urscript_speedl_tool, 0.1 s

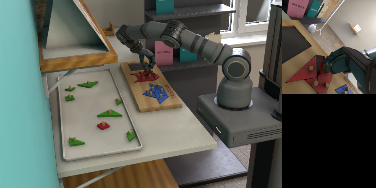R 10 675 1650, 0 100 0, 96 0 29, 6, tips 12 30 105, 20 48 105, 5 49 105. Base. Camera 736, -1 44 90, 100 3 0

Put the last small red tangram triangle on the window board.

speedl(in_tool([0.000, 0.002, 0.041, 0.00, 0.00, 0.00]), a=5)
rq_move(248)
set_thumb([0.000, 0.000, 0.000])
set_index([0.000, 0.000, 0.000])
set_middle([0.000, 0.000, 0.000])
set_base([0.000, 0.000, 0.00])
